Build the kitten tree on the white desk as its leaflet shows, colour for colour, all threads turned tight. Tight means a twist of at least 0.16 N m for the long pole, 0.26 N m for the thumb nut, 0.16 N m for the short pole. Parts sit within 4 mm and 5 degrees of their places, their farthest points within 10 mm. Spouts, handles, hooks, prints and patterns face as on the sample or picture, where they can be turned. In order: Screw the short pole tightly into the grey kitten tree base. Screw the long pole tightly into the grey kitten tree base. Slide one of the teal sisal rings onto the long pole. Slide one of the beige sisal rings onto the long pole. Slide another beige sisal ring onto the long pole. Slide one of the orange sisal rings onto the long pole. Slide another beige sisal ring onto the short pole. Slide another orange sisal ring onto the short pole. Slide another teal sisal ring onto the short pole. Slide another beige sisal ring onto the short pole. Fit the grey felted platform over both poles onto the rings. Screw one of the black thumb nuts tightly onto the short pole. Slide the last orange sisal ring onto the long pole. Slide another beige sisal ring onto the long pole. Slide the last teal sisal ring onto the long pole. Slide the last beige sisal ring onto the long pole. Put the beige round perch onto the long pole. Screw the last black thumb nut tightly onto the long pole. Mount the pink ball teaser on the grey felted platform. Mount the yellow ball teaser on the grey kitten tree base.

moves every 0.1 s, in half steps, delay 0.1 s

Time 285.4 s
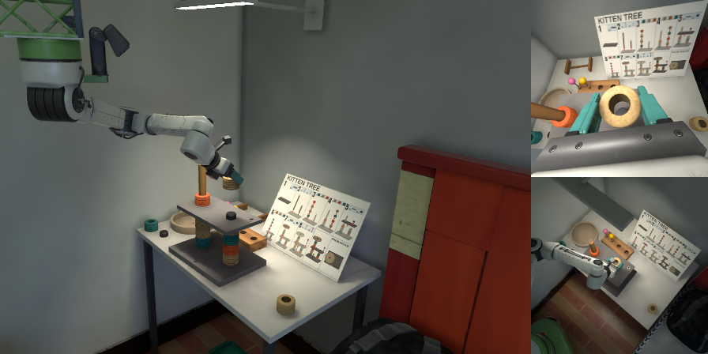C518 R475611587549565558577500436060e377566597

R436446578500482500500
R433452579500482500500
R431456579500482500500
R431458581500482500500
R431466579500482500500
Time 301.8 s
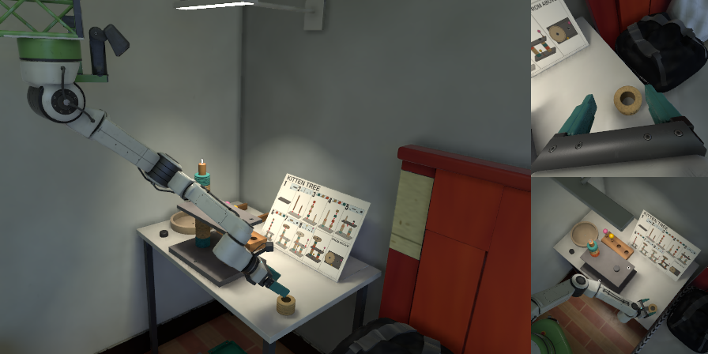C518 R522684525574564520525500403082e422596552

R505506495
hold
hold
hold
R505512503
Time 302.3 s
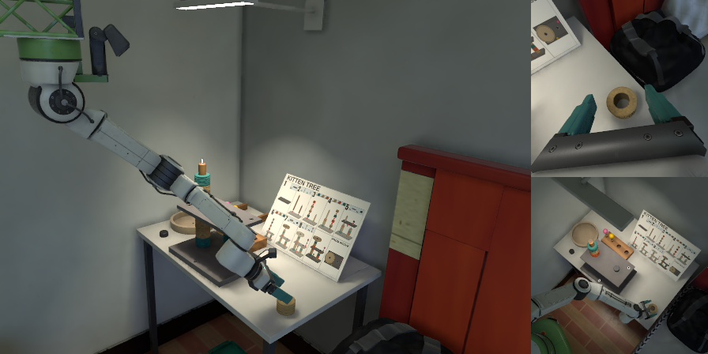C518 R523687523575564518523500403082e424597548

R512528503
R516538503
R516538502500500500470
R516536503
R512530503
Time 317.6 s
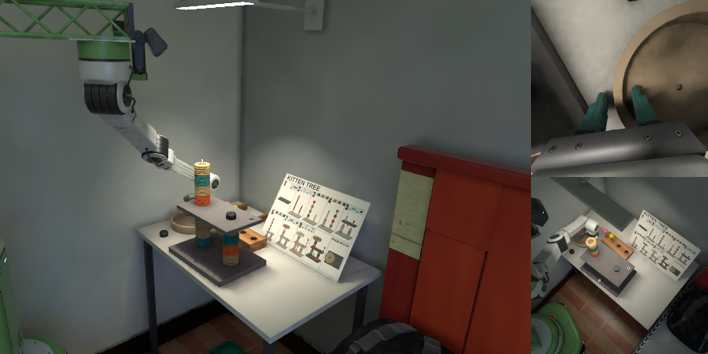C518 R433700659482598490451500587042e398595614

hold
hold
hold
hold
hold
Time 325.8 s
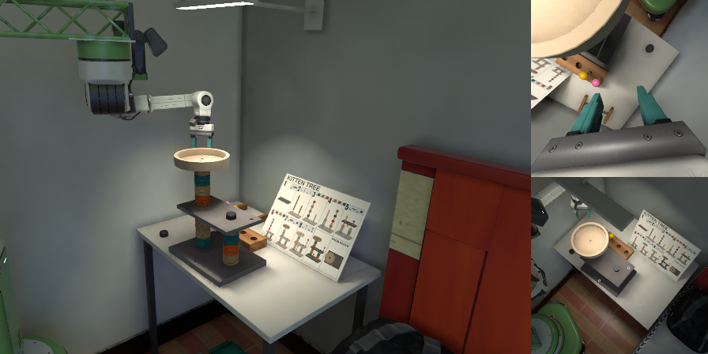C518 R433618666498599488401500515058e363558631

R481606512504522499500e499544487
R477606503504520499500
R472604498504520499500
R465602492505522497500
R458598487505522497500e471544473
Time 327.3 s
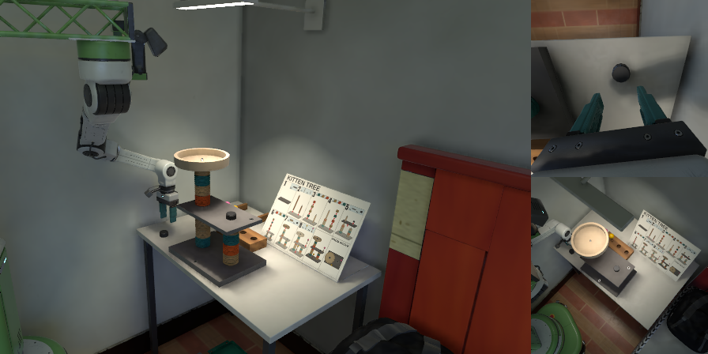C518 R397687652500600500424500565058e342588607

R482518490
R495504497
hold
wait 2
R498514500
R498532500
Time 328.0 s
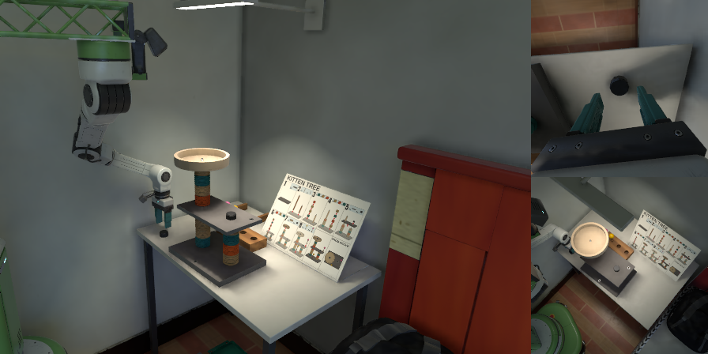C518 R394691650500600501426500567058e339590603

R500542498
R500544498500500500471
R498540500e522514501
R500534500
R500518500
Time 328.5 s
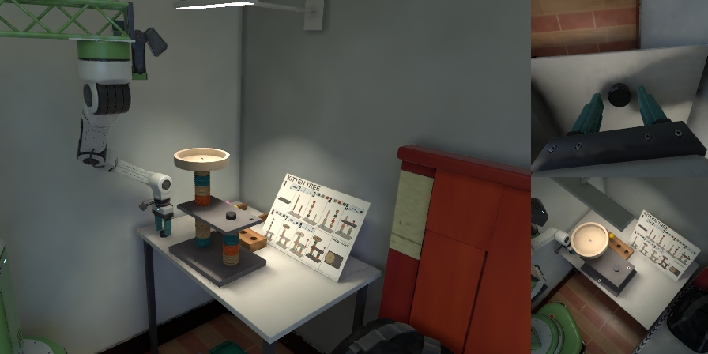C518 R393702650500600500426500567058e345595603

R500506498
hold
hold
hold
R500476500
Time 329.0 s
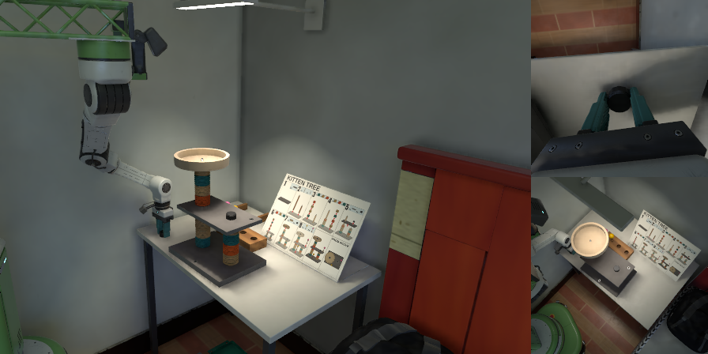C518 R393704650500600500426500567037e346596602

R502450502
R512426511500496500500
R526414522498490500500
R545414537498484500500
R558422546500478500500e530468548
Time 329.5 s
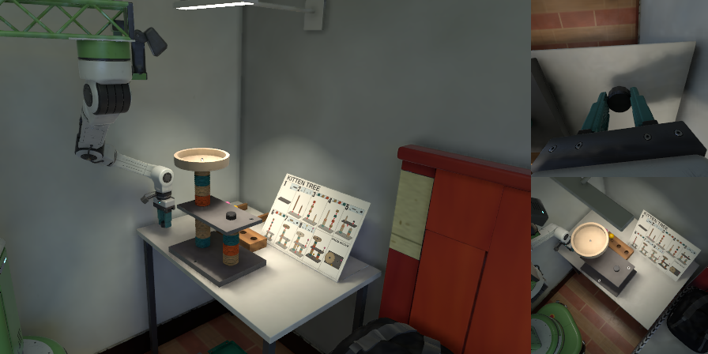C518 R396690652500600500424500565037e341590605

R565424549500474500500e540468550
R563422547500474500500e541468546
R560418542500472500500e538468541
R557414537500472500500e535464538
R555410531500472500500e530462533
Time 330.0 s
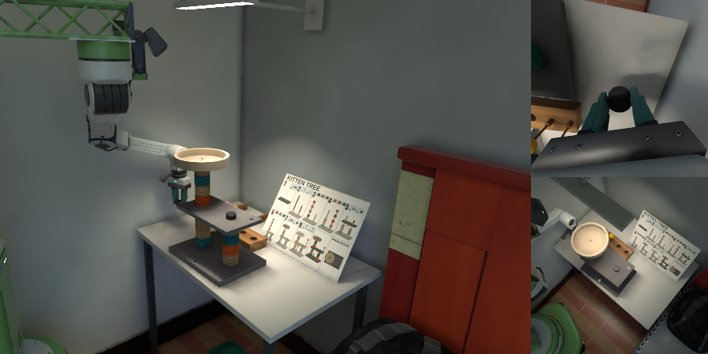C518 R411669664500600500411500546037e350581617

R552406524500472500500e526460530
R548402517500472500500e522458529
R543400511500474500500e519456527
R538398504500474500500e513454523
R533396499500472500500e512454521
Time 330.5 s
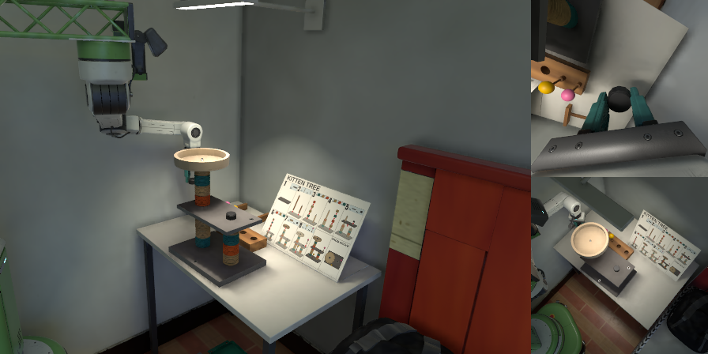C518 R425644670500600500402500522037e357571625

R530394492500474500500e508454518
R525394487500474500500e506450518
R523394480500474500500
R523396472500472500500
R523402460498468500500
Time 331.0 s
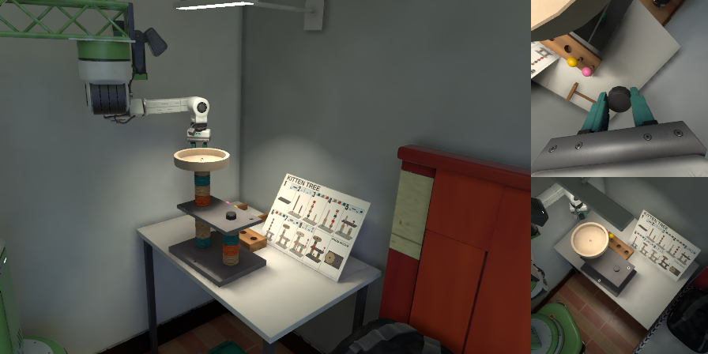C518 R432616668500600501400500497037e359558630

R522410447498466500500
R519428431500464500500e501466506
R517446416500462500500e493456505
R511472402500462500500e487468501
R507494395498464500500e490494498
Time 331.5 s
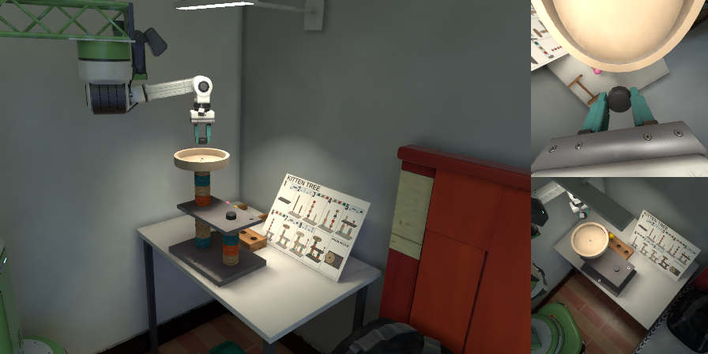C518 R438595652500600501406500467037e359548632

R503514392498468500500
R502524398498472500500e497512497
R501526420498480500500e500496500
R500518447498486500500e498488502
R500510473e500498500
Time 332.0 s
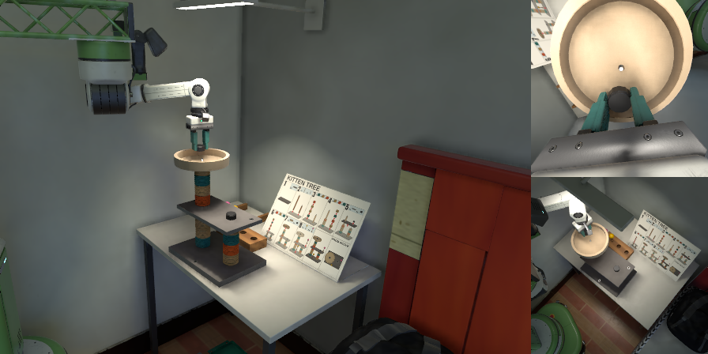C518 R439598627500600501418500443037e357548631

R500504490
hold
hold
hold
R508506490
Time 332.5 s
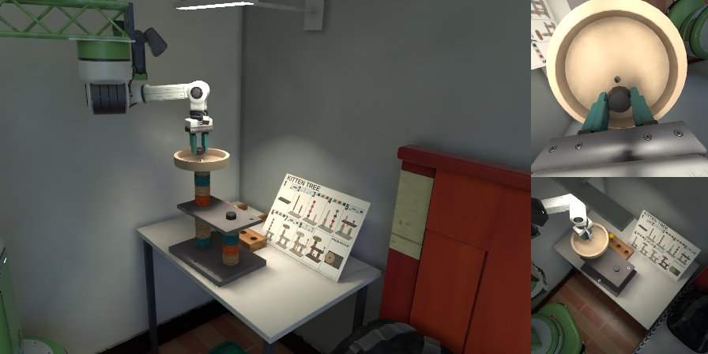C518 R439599623500600500420500440037e357548631

R515512479
R517514477
R512512484
R506512491
R503512497
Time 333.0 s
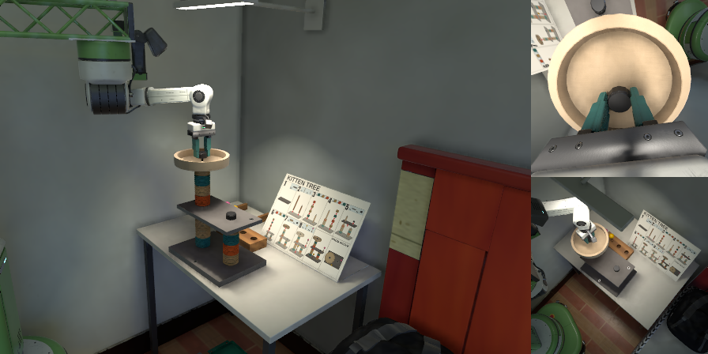C518 R442602619500600500420500441037e361550632

R500508500
hold
hold
hold
R498504500
R498510500
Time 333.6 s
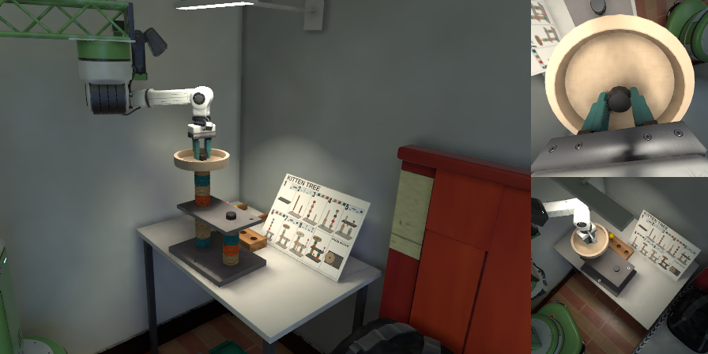C518 R442604619500600500420500441037e361551632

hold
R500504500
hold
hold
R498502500500544500500e498488502
R498502500500588500500
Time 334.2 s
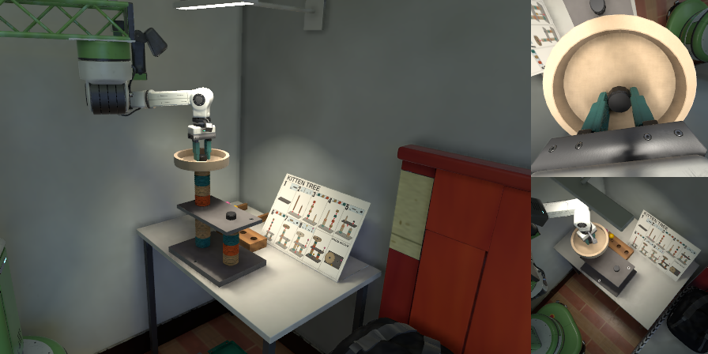C518 R442605619500600500418500443037e361552632

R498502502500608500500
R498502502502610500500e500484502
R498502502502612500500
R498502502500612500500e498484502
R500502502500612500500
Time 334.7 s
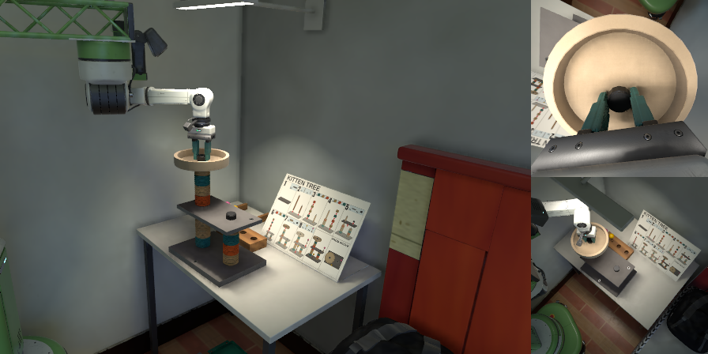C518 R442605619500600500406500535037e361548632

R500502502502612500500
R498502502500612500500
R498502502500612500500e496504499
R500502502500612500500
R500502502500612500500
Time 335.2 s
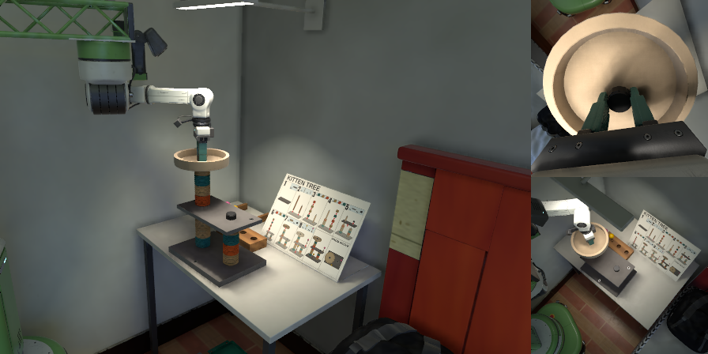C518 R442605619500600500479500598037e361546632

R500502500500612500500
R500502500500612500500e496510499
R500502500500612500500
R500502500500612500500
R500502500500612500500e498504500
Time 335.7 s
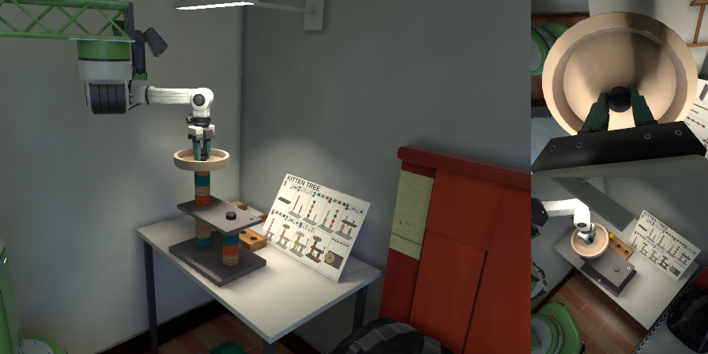C518 R442605619500600500578500563037e361547633

R500502500500612500500
R500502500500612500500
R500502500500612500500
R500502500500612500500e498504500
R500502500500612500500
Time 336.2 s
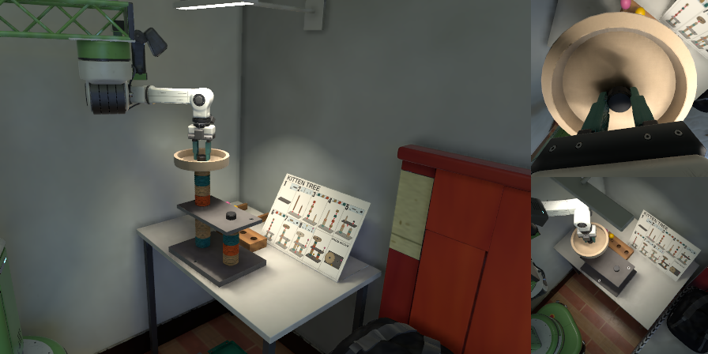C518 R442605619500600500598500478037e361546633

R500502500500612500500
R500502500500612500500e498504500
R498502500500612500500
R498502500500604500500e500510498
R498502500500566500500
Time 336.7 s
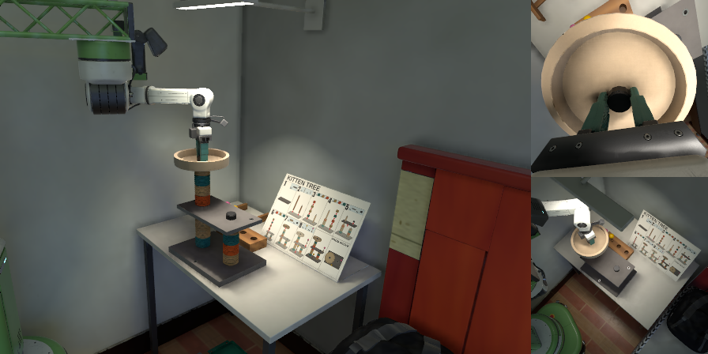C518 R442605619500600500535500406037e361547632

R498502500500526500500
hold
hold
R500502500500502502516
hold
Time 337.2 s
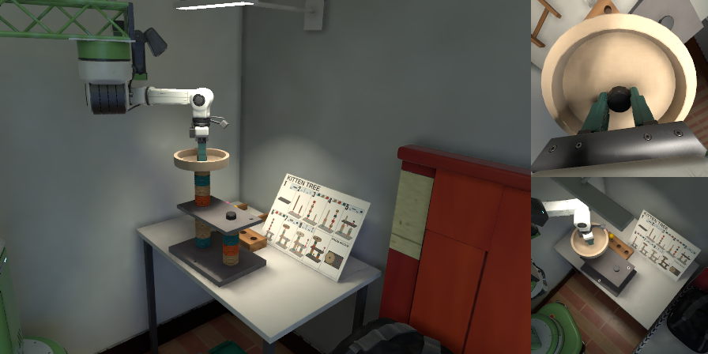C518 R442605619500600500516500401037e361548632

R498502500500500500500
hold
R500500500
hold
R500500500500494500500
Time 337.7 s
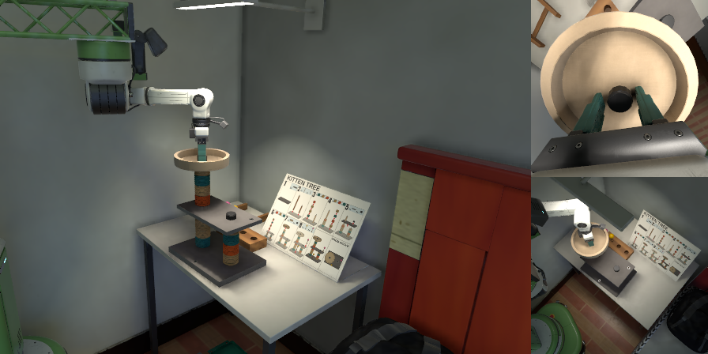C518 R442605619500600500515500401053e361548632

R500500500500458500500
R500498500500416500500
R500498500500396500500
R498500498500394500500
R500500498500392500500e500514498
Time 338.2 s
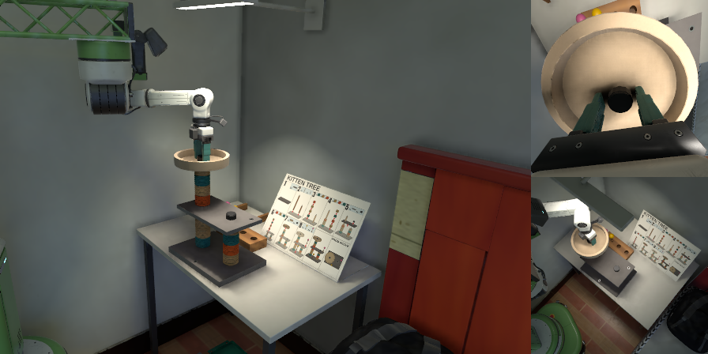C518 R442605619500600500574500433053e361552632

R500498500500392500500
R500498500500392500500
R500500500500392500500
R500500500500394500500e503516497
R500500500500394500500
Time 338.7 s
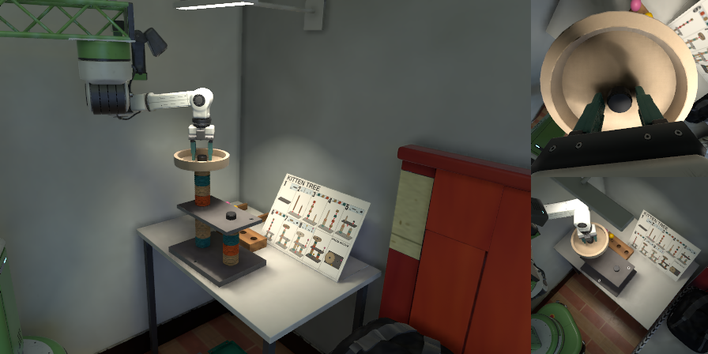C518 R442605619500600500597500524053e361556631

R498500500500392500500e500490502
R498500500500392500500e499482504
R498498500500392502500
R500498498498392500500
R502500500500392500500e500500500
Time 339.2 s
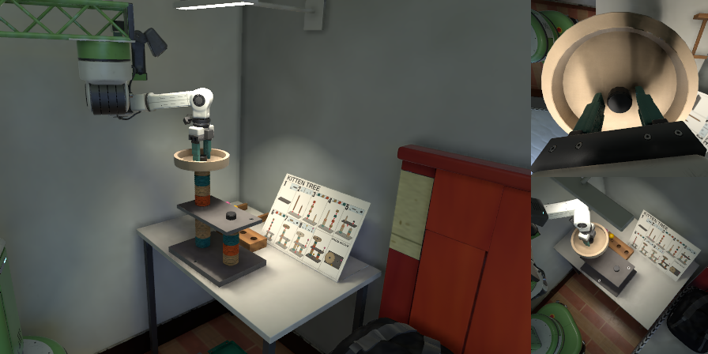C518 R442605619500600500543500590053e361556631

R500500500500394500500e499480504
R500498500500394500500
R500498498500392500500
R500498500500392500500e500498500
R498500500500392500500e497478503
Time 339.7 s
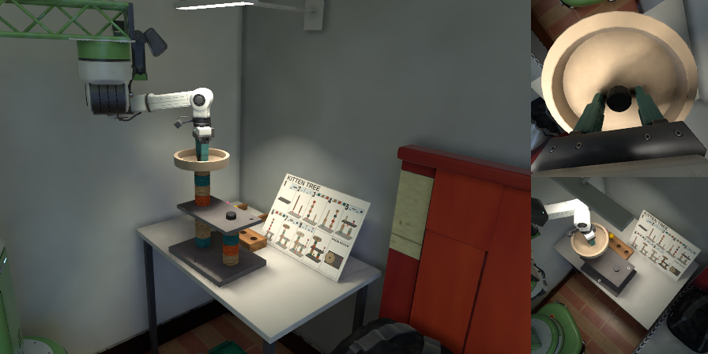C518 R442605619500600500450500586053e361557631

R498500502500392500500
R500500498500392500500
R500498498500392500500e502510498
R500500500500394500500e499482504
R500500502500394500500e497484503
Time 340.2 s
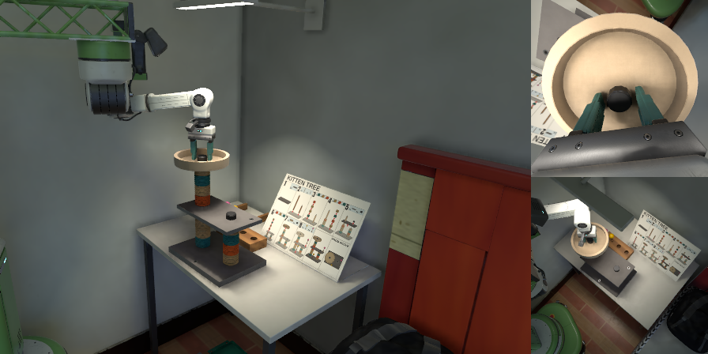C518 R442605619500600500400500507053e361557631

R500500500500392500500
R500498498500392500500e501520496
R500498498500392500500
R498498500500392500500e499520496
R500500500500400500500
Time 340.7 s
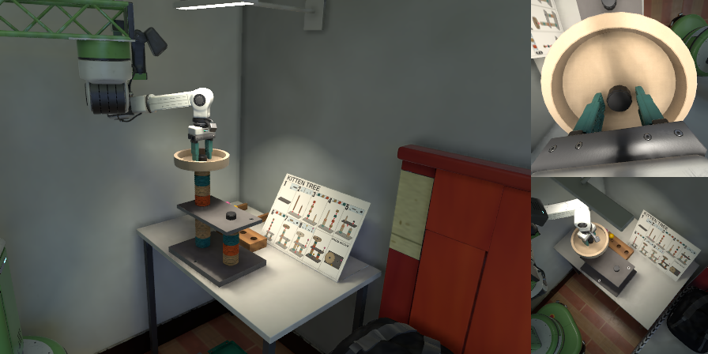C518 R442605619500600500439500421053e362558631

R500500500500436500500
hold
hold
R498498500500500500477
hold
hold
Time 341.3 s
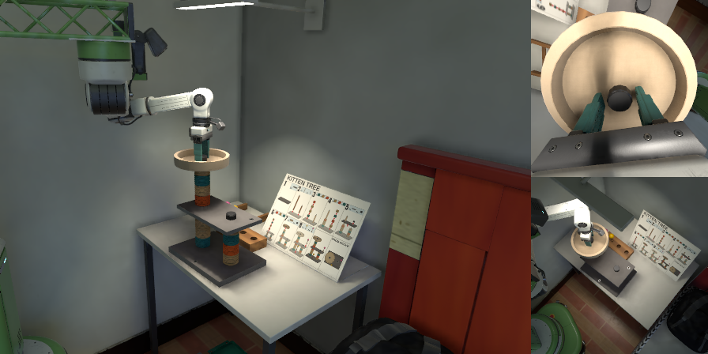C518 R442605619500600500473500404053e362561630

hold
hold
hold
hold
hold
R500500500500544500500e497486503
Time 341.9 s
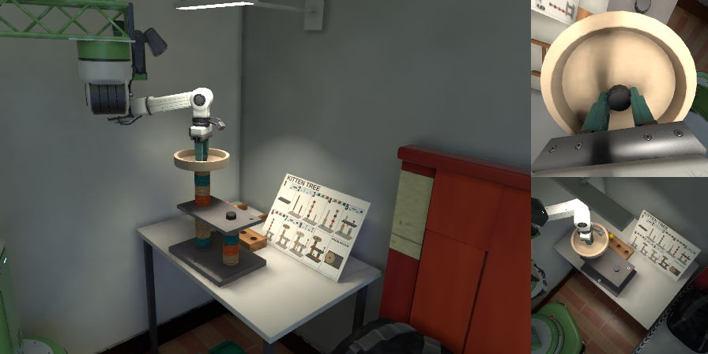C518 R442605619500600500472500404036e362561630

R500500500500586500500
R500500500500606500500
R500500500500608500500e495478505
R500500500500608500500
R500500500500608500500e495476505
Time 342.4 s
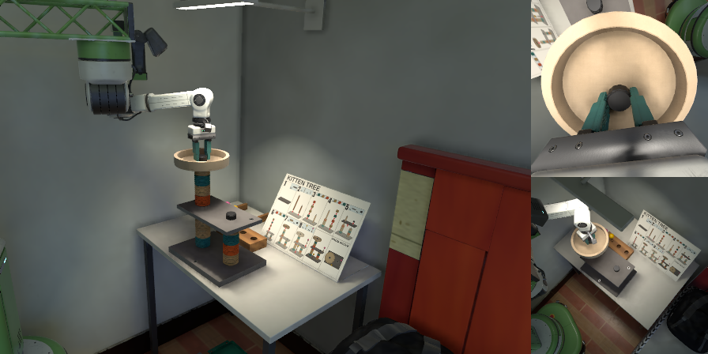C518 R442605619500600500412500452036e361557631

R500500498500608500500
R500500498500608500500
R498500498500608500500e495480503
R498500500500608500500
R498500500500606500500
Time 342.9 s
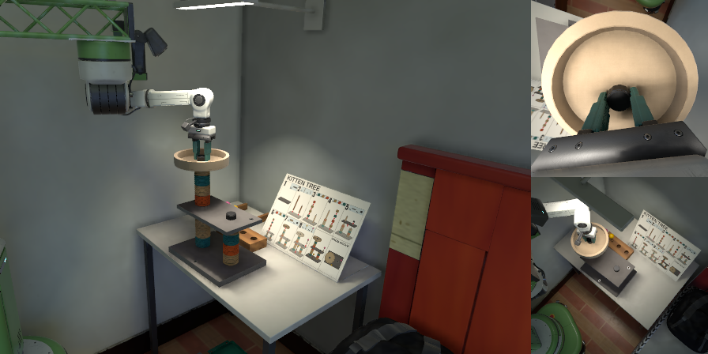C518 R442605619500600501411500546036e361551632

R498500500500606500500e498484502
R498500500500608500500
R498500500500608500500
R498500500500608502500
R498500500500608502500
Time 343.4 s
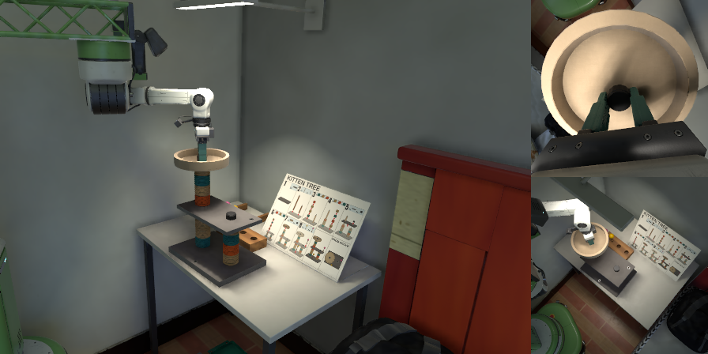C518 R443605619500600500487500599036e361548632

R496500501500608500500
R496500501500608500500
R498500502500606502500e500504500
R498500502500606502500
R498500502500608500500
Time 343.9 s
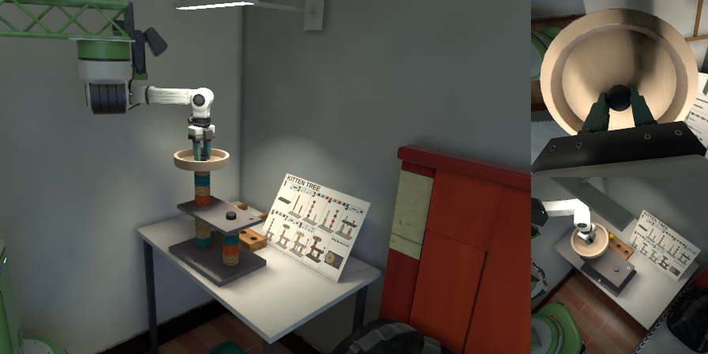C518 R442605619500600500575500566036e361547632

R498500502500608500500
R498500502500608500500e498502500
R498500502500608500500
R500500502502606500500
R500500502500606500500e498504500
